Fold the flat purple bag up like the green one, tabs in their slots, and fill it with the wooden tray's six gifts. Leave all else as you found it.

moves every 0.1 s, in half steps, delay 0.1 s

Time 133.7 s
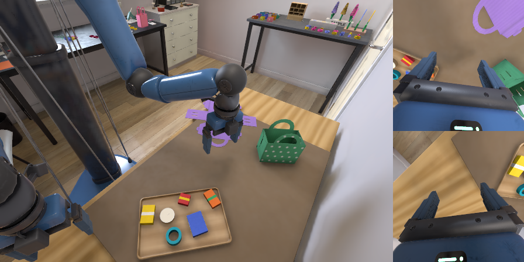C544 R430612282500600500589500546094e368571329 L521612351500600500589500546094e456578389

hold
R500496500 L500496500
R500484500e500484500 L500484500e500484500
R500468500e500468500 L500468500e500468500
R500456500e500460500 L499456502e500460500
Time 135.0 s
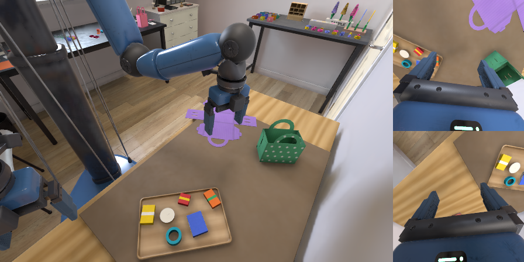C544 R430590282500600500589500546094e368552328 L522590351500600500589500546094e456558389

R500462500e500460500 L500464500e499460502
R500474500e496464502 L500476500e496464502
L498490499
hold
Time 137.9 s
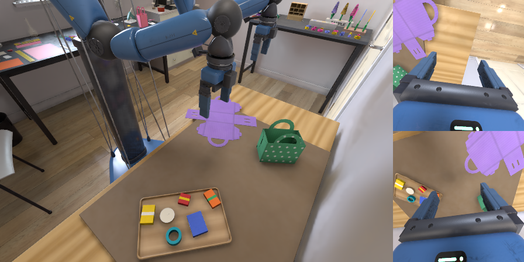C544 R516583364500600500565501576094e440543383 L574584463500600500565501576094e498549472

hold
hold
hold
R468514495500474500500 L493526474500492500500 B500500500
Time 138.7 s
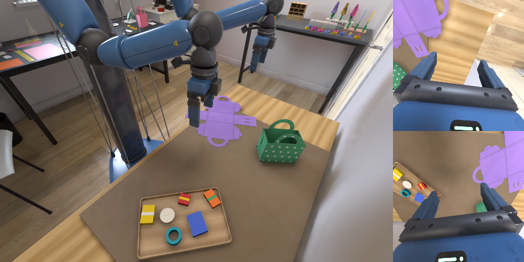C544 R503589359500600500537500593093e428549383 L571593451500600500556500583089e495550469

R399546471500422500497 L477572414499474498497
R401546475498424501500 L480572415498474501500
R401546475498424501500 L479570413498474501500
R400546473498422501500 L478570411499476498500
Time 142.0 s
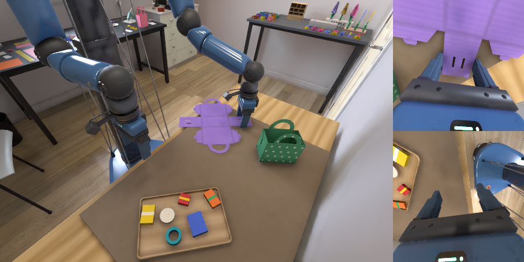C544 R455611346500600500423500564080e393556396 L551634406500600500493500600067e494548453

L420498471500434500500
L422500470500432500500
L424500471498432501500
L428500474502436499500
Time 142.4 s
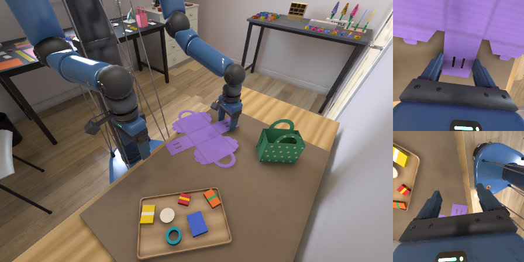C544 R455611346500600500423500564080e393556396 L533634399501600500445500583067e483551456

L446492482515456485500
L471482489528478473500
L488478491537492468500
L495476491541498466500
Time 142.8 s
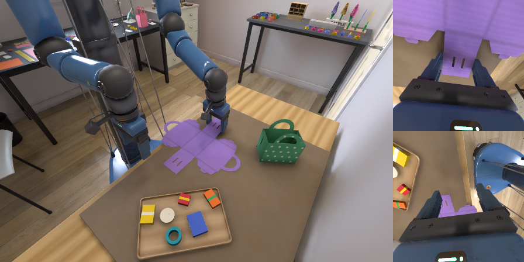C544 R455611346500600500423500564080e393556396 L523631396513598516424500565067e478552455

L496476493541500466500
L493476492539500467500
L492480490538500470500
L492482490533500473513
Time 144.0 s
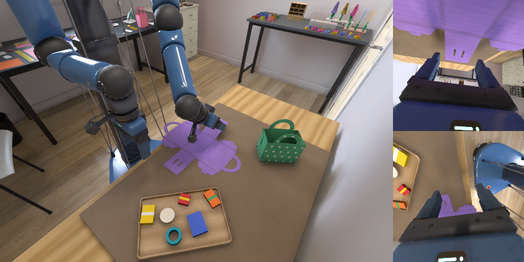C544 R455611346500600500423500564080e393556396 L522624393545573552425499566080e477541428

L509488511495536519500
L511486515493546524500
L511482517492560532494
R519510501 L515482519490568535482
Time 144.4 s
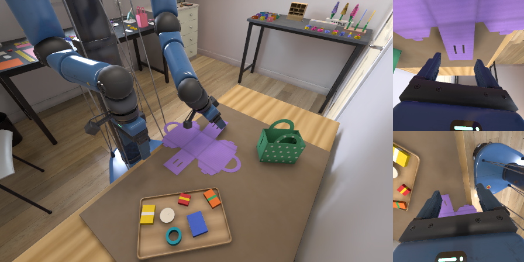C544 R455611346500600500423500564080e393556396 L523621395545583534450492586070e474550445

R551528501 L518486520489570538500
R579544502 L521494521491572537479
R597552501 L525504525491574537500
R592548501 L527510528490574540471
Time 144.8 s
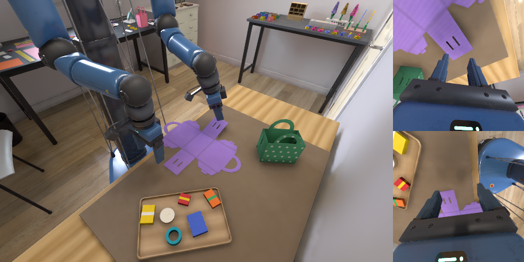C544 R468619346500600500423500564080e399556391 L527619400529595506504493600037e471555464

R576538501 L526510531490572540500
R549526502 L521520525492564534485
R519510501 L511542517492552527500
R502500499 L503554510495536519495
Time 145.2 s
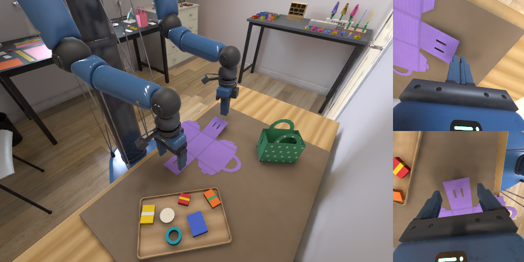C544 R482626346499600500423500564080e413554384 L533624406500600491552508585005e474555466

L499554503497522511500
L497540499498512505500
L498518501
hold
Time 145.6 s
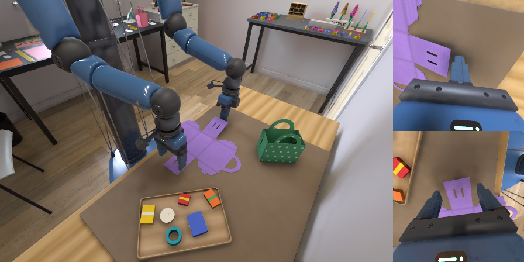C544 R482626346500600500423500564080e413553384 L532634406491599489563515576000e480554463

hold
hold
R503520501
R504540500
R503538501
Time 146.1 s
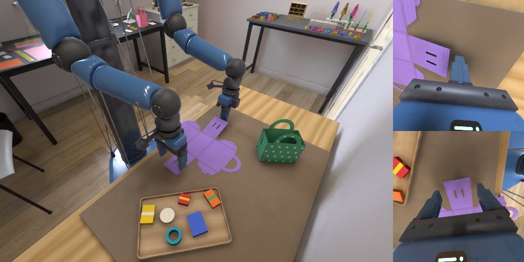C544 R482628346500600500423500564080e413553384 L533634406491599489563514576000e480554463

R502526499
R500516500
R500510500
hold
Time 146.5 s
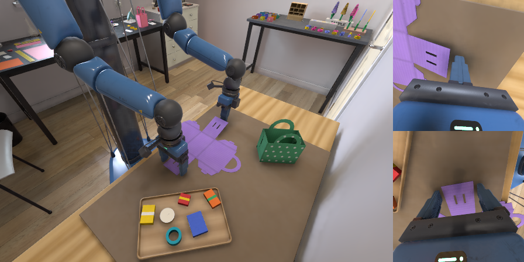C544 R483634346500600500423500564080e415553383 L533634406491599489563514576000e480554463

R500502500502500499485
hold
R500502500500500500500
hold
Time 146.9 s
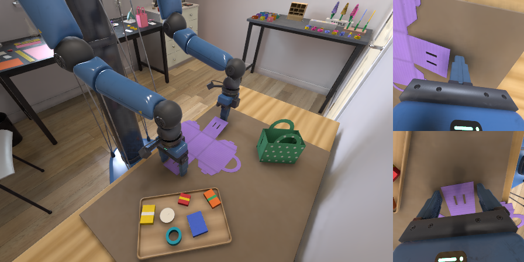C544 R483635346500600500423500564079e415553383 L533634406491599489563514576000e480554463

hold
hold
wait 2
L495486491
L490472483502502499500
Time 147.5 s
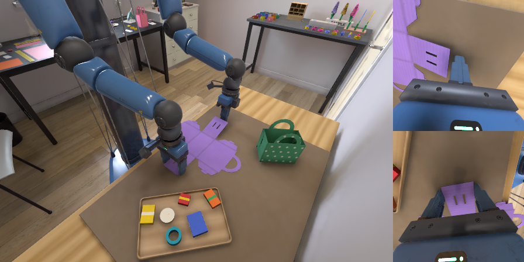C544 R483635346500600500423500564066e415553383 L532633406491599489563514576000e480554463

L485456477
R498502501 L478446473500500500500
L469444465
L461448455497500502500
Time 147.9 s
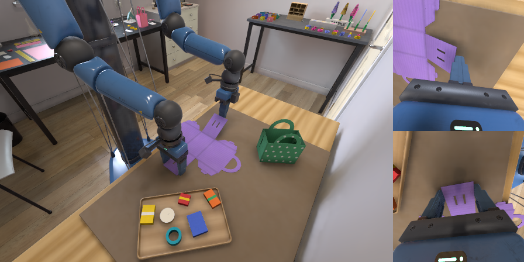C544 R483635346500600500424500565066e415553383 L529623402492599490564512576000e478554463

L454460446494500506500
L448474440492500507500
L442496432491500509500
L440516428491500509500
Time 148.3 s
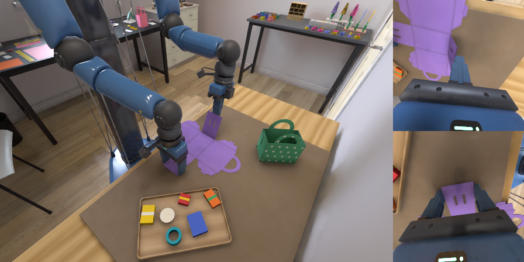C544 R482635346500600500424500565066e416553382 L520613391490599487563516576000e477554461

L441544430491500509500
L449548437490500508500
L460558453
L471564468495500503500
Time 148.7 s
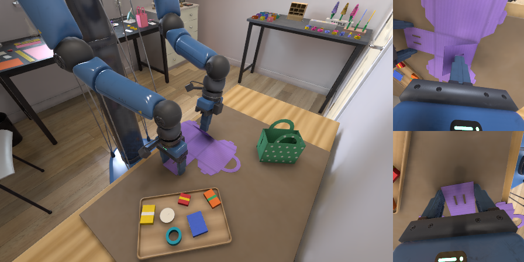C544 R482635346500600500424500565066e415553383 L508622376485597482562524575000e477553456

L484554479
L492540490
L497522495
L498510497
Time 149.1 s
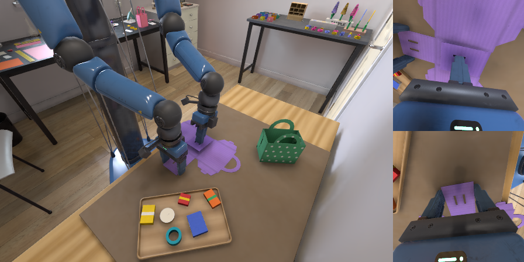C544 R482635346500600500424500565067e415553383 L505632373484597480562525574000e478551452

L499508498
hold
hold
L499508498
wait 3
L500502500
L509474509
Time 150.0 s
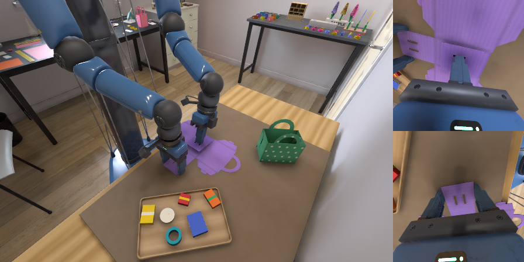C544 R482635346500600500424500565066e415553383 L505632373484597480562525574000e478551451

L520442523502500499500
L536426544505500497500
R497500499497500502500 L546428559507500496510
R499482503481500515500 L559442568506500494507
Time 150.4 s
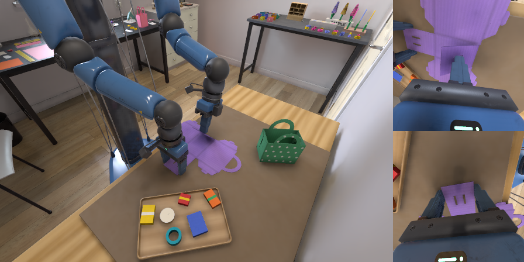C544 R483635346500600500424500564066e415553383 L510620379485597482563523574000e477553456

R502462503465500531500 L562458575504500495516
R507456505455500539500 L564466579501500502500
R510458510453500540500 L563470577496500505515
R512462514455500539500 L555474566496500505500
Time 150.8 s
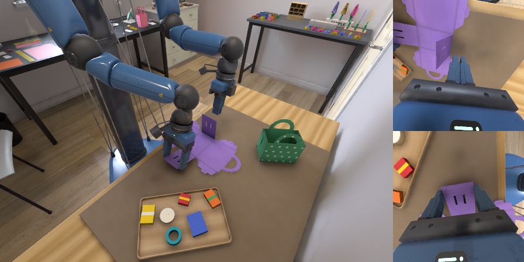C544 R483627347478594474424500565066e421551385 L524611395486598483563522575004e477554462

R513466516457500538500 L542480550496500505500
R513472516461500533500 L524488526
R512478514467500527500 L507496508
R509482511477500520513
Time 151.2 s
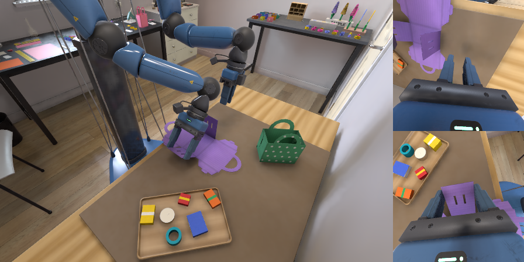C544 R486620351455572447424500565066e439544389 L531607404483596480562526574024e478554465

R503490505490500510500
hold
R498500501500500500500 L498500501
R497500499501510493496
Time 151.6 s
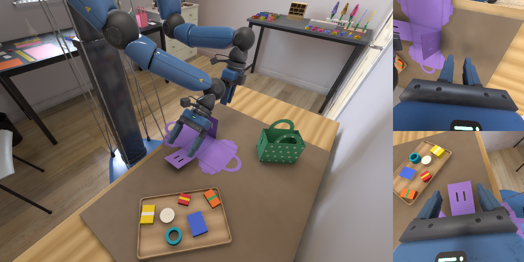C544 R487618352451564442424500565079e449538390 L531607404483597480562526574024e478554465

R494498497506534478500
R492496493510556465490
R491496491511566457500
R490496490510570456487 L491500489506502503500
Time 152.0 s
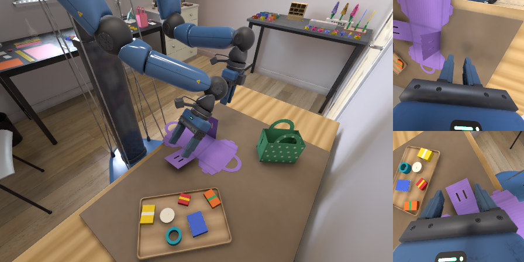C544 R486618351449577460447509584069e444541387 L531607404483597480562526574024e478554465

R488498486511572455500 L476500465521504509500
R485502481512572456479 L464500447534506516500
R479508475512572456500 L459498438540506519500
R476510470511572455471 L461496437538506520500
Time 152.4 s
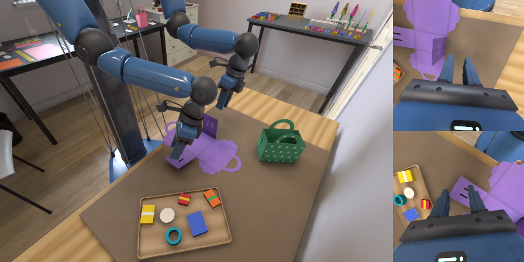C544 R483618347466594492503510599036e432547381 L525608396475597499563517576024e484552457

R473510467510572456500 L463494443536506519500
R475520472510564460486 L470494459528504514500
R485542485508550468500 L483496482513502507500
R494558494504534479495
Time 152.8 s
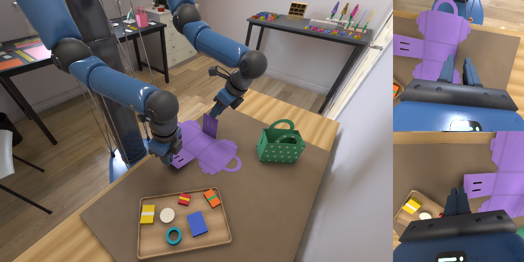C544 R478622341498600510552493585004e415552380 L518607385464591523564506576024e493542437

R500560500502522487500
R504548503500512491500
R501524502500504496500
R499506498 L501500497
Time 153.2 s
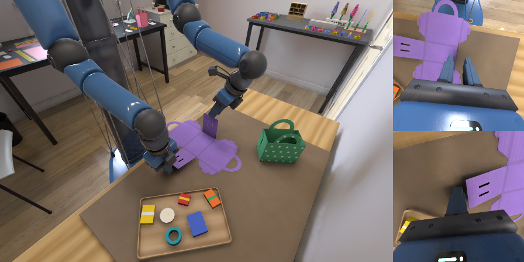C544 R478633341509599511564486576000e412553381 L518607385464590522564507576024e493541436

R497500499500500500500
hold
L497506502502500499493
L489520501507502496500
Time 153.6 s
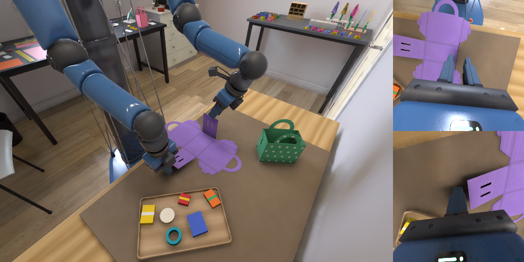C544 R478634341509599511564486576000e411553381 L518607385464591522564507576024e494541436

L485530502508502493489
L486528503
R500500500 L490520506502500499491
L495512503500500500500
